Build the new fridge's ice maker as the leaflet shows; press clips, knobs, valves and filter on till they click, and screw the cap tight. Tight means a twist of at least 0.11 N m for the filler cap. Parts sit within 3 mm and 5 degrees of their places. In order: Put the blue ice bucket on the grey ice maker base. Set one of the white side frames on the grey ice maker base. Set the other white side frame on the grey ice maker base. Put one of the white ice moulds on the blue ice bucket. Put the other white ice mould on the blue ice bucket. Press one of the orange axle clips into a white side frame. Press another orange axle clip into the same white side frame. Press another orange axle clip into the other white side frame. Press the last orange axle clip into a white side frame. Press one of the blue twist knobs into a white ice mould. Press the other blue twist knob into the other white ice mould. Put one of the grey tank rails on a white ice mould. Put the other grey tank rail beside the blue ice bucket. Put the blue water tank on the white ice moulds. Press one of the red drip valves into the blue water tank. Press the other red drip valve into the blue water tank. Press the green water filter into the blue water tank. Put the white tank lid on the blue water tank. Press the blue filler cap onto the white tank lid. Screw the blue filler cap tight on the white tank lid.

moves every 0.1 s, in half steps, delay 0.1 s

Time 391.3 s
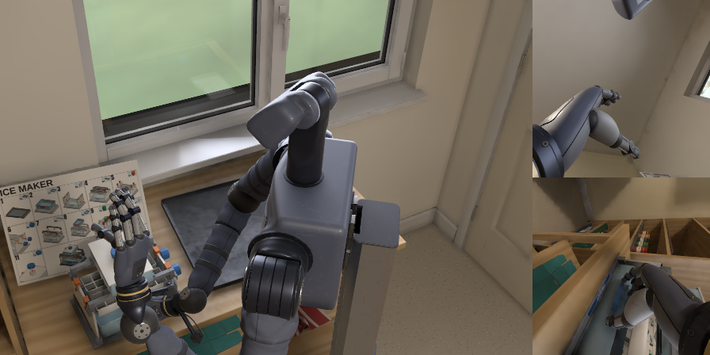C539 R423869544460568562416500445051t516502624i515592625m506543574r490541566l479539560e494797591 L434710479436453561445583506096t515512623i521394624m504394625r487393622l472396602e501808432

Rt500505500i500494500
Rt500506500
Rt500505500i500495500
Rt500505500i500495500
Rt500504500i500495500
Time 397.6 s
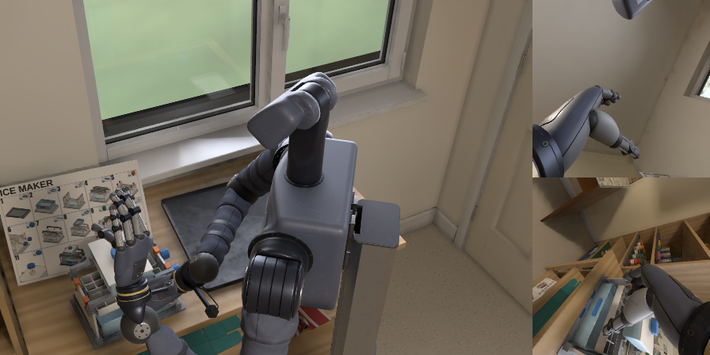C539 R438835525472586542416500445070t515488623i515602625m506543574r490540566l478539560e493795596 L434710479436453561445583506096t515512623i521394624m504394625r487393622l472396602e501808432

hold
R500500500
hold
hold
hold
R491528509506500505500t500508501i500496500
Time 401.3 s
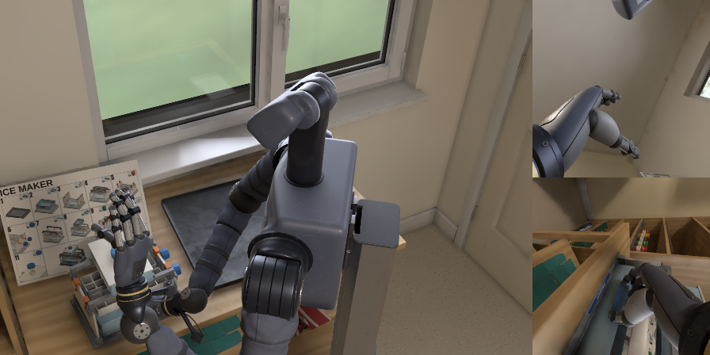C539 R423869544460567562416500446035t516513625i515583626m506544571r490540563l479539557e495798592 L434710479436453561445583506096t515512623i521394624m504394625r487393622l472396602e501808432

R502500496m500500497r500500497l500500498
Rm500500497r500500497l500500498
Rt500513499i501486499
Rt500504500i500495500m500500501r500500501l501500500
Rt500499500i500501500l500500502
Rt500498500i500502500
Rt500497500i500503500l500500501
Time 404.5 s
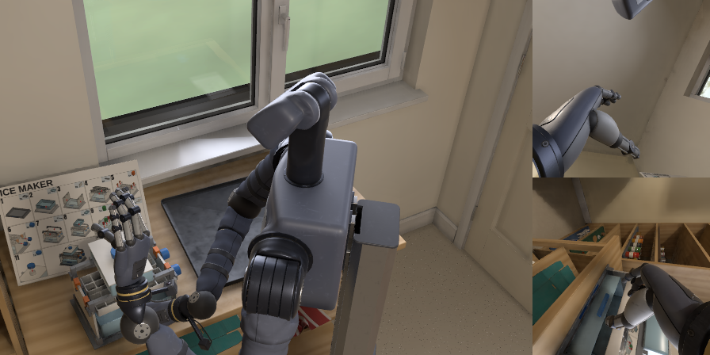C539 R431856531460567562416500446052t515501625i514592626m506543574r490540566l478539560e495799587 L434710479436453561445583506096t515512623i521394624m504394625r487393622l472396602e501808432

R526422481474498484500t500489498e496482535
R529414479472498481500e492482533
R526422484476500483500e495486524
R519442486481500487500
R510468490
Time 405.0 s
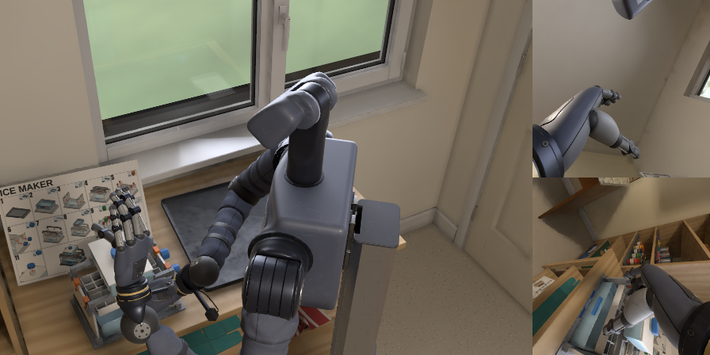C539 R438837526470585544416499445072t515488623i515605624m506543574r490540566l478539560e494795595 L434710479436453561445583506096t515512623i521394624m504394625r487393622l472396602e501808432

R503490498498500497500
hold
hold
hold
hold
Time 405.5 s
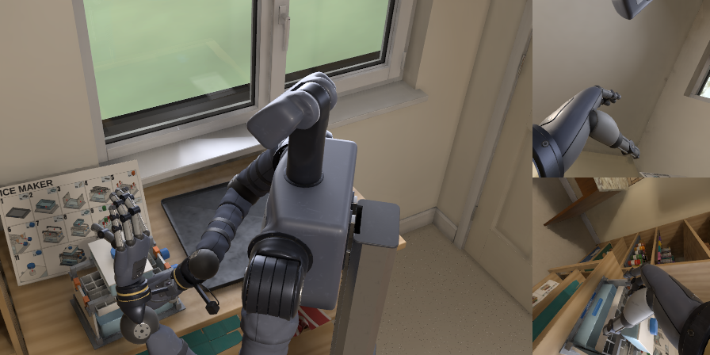C539 R439834525472587542417500445072t515488623i515606624m506543574r490540566l478539560e494795596 L434710479436453561445583506096t515512623i521394624m504394625r487393622l472396602e501808432

hold
hold
hold
hold
hold
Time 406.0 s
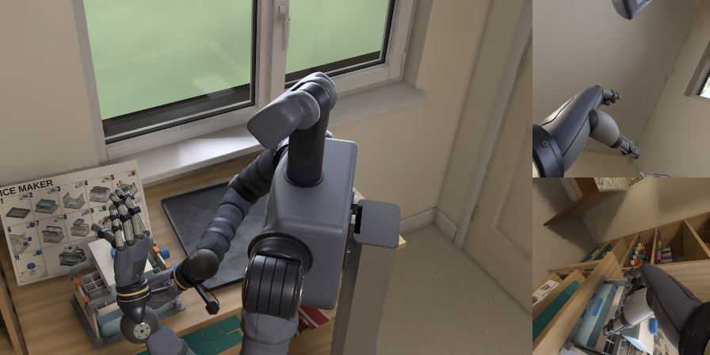C539 R439834525472587542416500445072t515488623i515606624m506543574r490540566l478539560e494795596 L434710479436453561445583506096t515512623i521394624m504394625r487393622l472396602e501808432

done
